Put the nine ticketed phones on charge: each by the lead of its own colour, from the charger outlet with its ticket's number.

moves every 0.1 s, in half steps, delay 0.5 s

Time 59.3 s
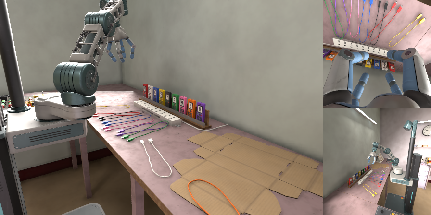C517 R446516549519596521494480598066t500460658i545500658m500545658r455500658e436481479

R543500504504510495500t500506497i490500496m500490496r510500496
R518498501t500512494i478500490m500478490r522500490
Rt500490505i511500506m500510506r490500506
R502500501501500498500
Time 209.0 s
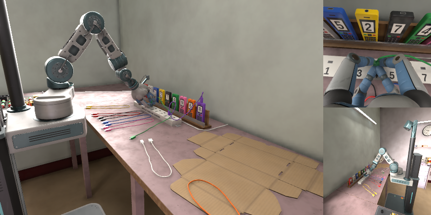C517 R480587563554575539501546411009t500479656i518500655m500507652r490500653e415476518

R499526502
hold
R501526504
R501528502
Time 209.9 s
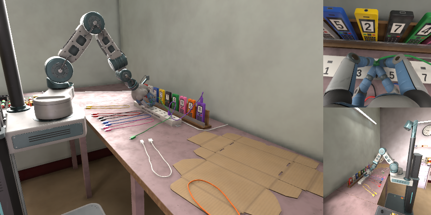C517 R480587562554574540501546411008t500479655i517500655m500506651r490500653e415476518

R494528505
R493526504
R491526503
R491526502
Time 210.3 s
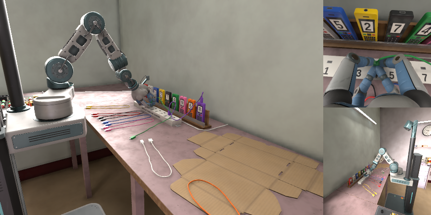C517 R480587562554574540501546411007t500479655i517500655m500506651r490500653e416476518

R492526500
R494526498494498505500
R496526499
R498526501
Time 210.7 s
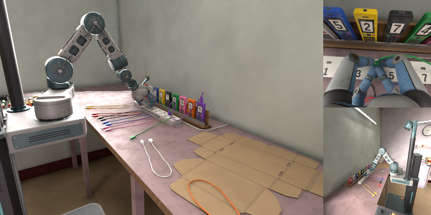C517 R481587562554574539501546411008t500479654i517500655m500506651r490500653e416476518

R498526501
R499526504
hold
R497528503
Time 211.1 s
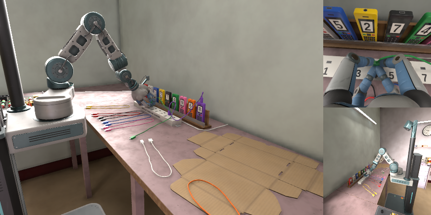C517 R481587562554574540501546411007t500479654i517500655m500506651r490500653e416476518

R495528503
R493528504
hold
hold
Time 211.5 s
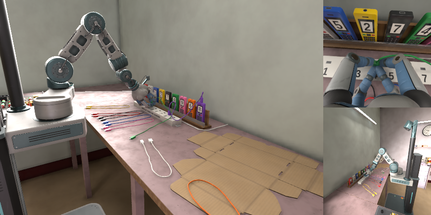C517 R481588562554574540501546411008t500479654i517500655m500506651r490500653e416476518

R495520503494490505500
R496512501494480505500
R499510498497470503500
R499508496497470503500
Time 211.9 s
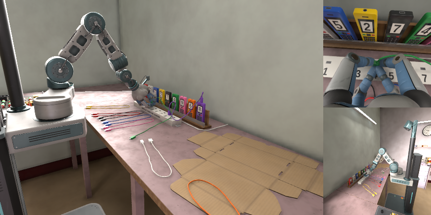C517 R481588562554574540501546411008t500479654i517500655m500506651r490500653e416477518

R498508499497490503500
R495508503498514501500
R492508506499524502500
R494506507500522500500
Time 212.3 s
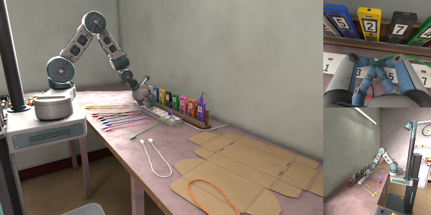C517 R480587562550575543509545411007t500479654i517500655m500506651r490500653e417476516

R496508505500504500500
R498512501499488502500
R499518504499486502500t500533478m500467467e519512493
R498526506
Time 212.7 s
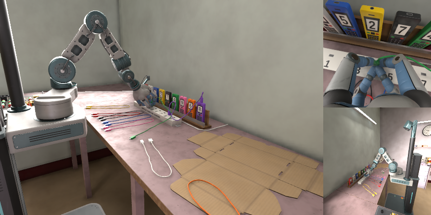C517 R480588562549576543510545411007t500479654i517500655m500505651r490500653e420475515

R496526505
R494526505m500468469
R495526503
R496526501
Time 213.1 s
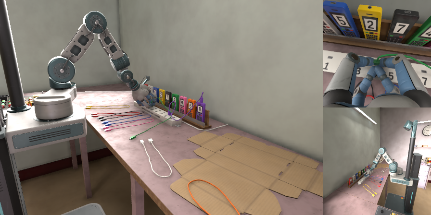C517 R480588562549575543509545411006t500479654i517500655m500504649r490500653e418476516

hold
R499526502
R502526501
hold
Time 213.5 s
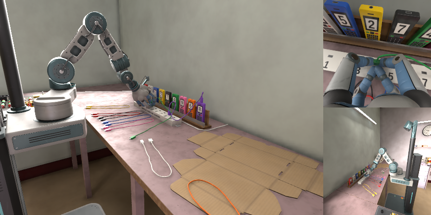C517 R480588562550574544511545412006t500479654i517500655m500503649r490500653e419477515

R503526503
R503526505
R504526507
hold
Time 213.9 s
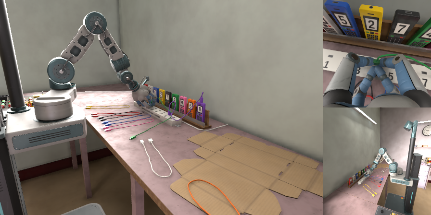C517 R480588562550574545511546412006t500479654i517500655m500503649r490500653e419477515

hold
R502526507
R500526506
R499528504
hold
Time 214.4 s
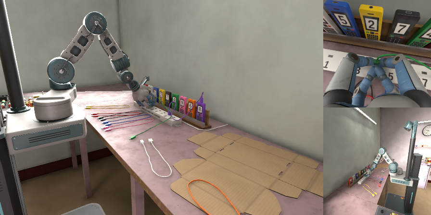C517 R480588562550575544511545412006t500478655i516500655m500503649r490500653e419477515

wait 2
R498528506
R496530507
R496530505
R495530503
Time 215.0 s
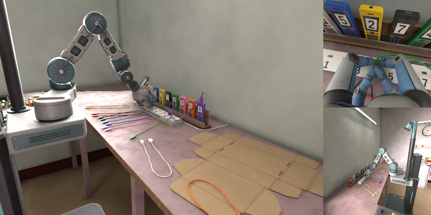C517 R480588562550574545511546412006t500478655i516500655m500503649r490500653e419477515

hold
R496530501
R498530501
R500530500
R502530501
hold
R503530503
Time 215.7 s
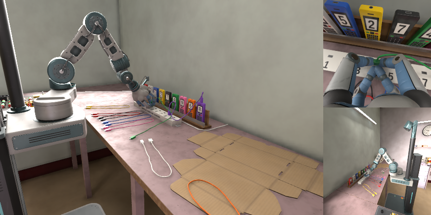C517 R480588562550574545511546412006t500479655i517500655m500503649r490500653e419477515

R503530505
R504530507
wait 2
R502530507
R500532506
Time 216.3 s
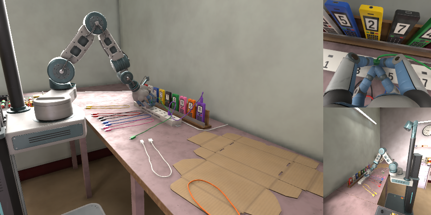C517 R480588562550574545511546412006t500478655i516500655m500503649r490500653e419477515

R499532504
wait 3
R499522504
R499512504
R499504504
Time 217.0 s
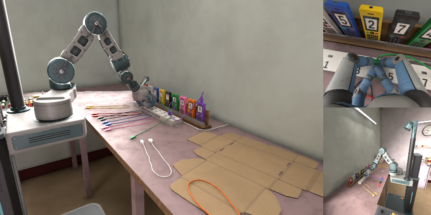C517 R480588562550574545511546412006t500478655i516500655m500503649r490500653e419477515

R499496504
R499494504
hold
Rt500532480i458500464m500471473r538500465
R501502498t500527484i463500471m500481483r534500471
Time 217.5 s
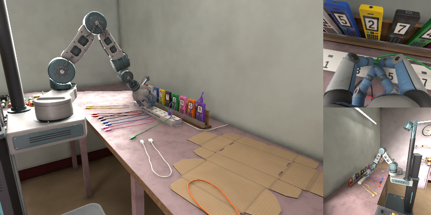C517 R480588562549575544511545411006t500479655i516500655m500503649r490500653e419476515

Rt500524487i467500476m500511515r511500491
R501500498m500514517
R500492500500496500500
R500488500500492500500t500525486m500512514
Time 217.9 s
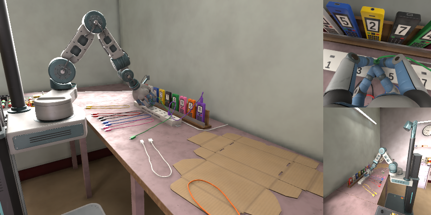C517 R480587562548576544511544411000t500478655i516500655m500486636r497500649e418475515

R501498498
R500512500
R500520500
R500522500
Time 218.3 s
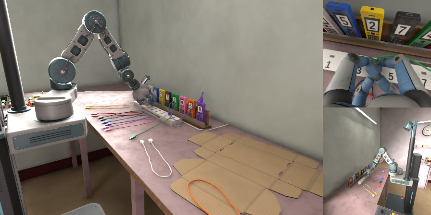C517 R480587562548576544511544411000t500478656i517500655m500479629r504500644e418475515

R499522498t500527484i464500473m500509512r513500488
R500526500t500530481i460500467m500506509r517500484
R502526501t500533478i457500462m500503506r521500480
R502526501t500535477i456500459m500501505r522500478
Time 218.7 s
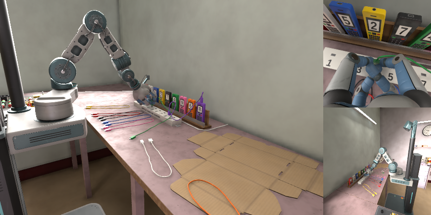C517 R480587562547576545514544411000t500478655i517500655m500479629r504500645e419475514

R500526500i456500460m500502506
R496526499
hold
hold
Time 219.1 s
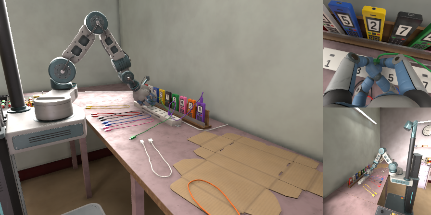C517 R480588562548574547514546412000t500478655i517500655m500479628r504500644e420476514

R496524499
hold
hold
R496526499
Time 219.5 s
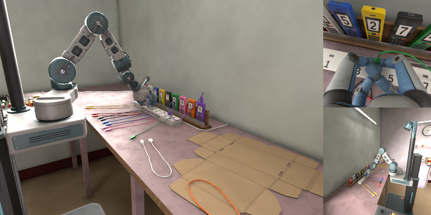C517 R481588563548574547514546412000t500478655i516500655m500478628r505500644e421477514

hold
hold
R498526501
hold
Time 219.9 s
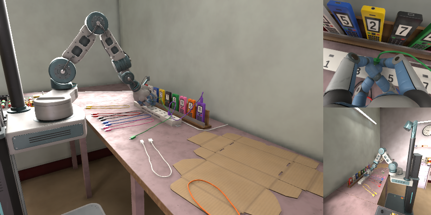C517 R481588563548574547514546412000t500478655i516500655m500478628r505500644e421477514

R494528498
hold
hold
hold
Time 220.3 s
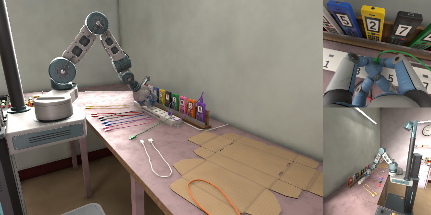C517 R481588563548574547514546412000t500478655i516500655m500478628r505500643e421477514

R494518498
R492510498
R494502498
R496496499
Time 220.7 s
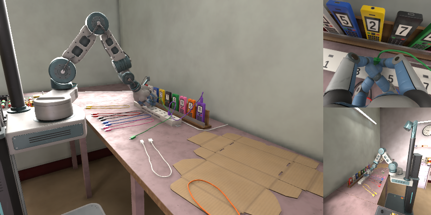C517 R481588563548574547514546413000t500478655i516500655m500478628r505500643e421477514

R496496499
Rt500533479i458500464m500505508r520500482
Rt500529483i464500472m500510512r514500488
Rt500526486i468500477m500513515r511500492
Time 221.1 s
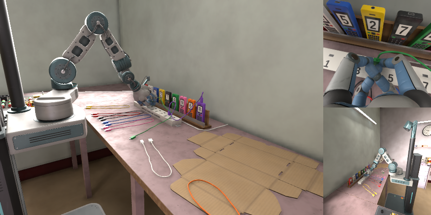C517 R481588562548575546514546412000t500478655i516500655m500478628r505500644e421476514

R502500501i468500476
R502502501498504499500m500512514r511500491
R504504501499506498500
R502510501
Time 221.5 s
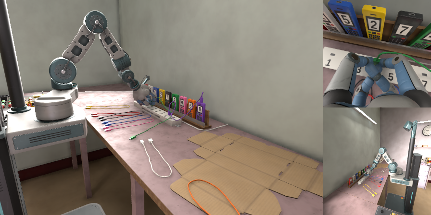C517 R480587562547576545514545412000t500477656i516500655m500478628r505500644e419475514

R500514500
R500518500t500530482i463500471m500508510r515500486
R498520499498502501500t500533479i460500466m500504507r519500482
R498520499t500536475i456500460m500501504r522500478
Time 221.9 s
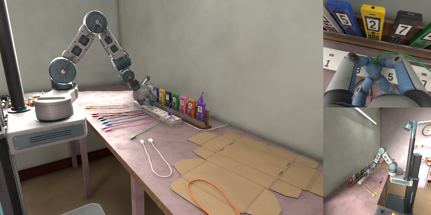C517 R480588562548576544512544411000t500477656i516500655m500479629r504500645e419476514

Rt500535476
Rm500502505
hold
hold
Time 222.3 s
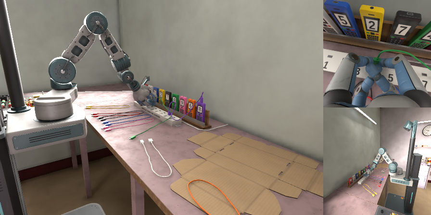C517 R481588562550575544512545411000t500477656i516500655m500479629r504500644e420476515

hold
hold
R494518498494498505500
R492518498491498508500
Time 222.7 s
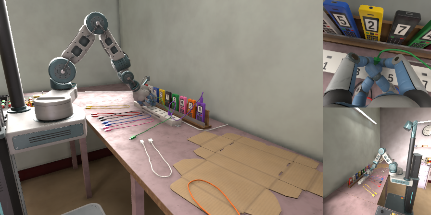C517 R481588562550574544511545411000t500477656i516500655m500478628r505500644e420477516

R490516497491500510500
R489516497489500509500
R487516494489500509500
R487518494491500510500
R489520497491500508500
R498516501
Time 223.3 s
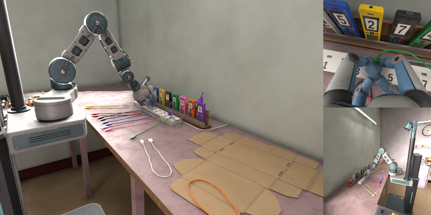C517 R481588562549576543511544411000t500477656i516500655m500478628r504500644e419476515

hold
hold
hold
hold
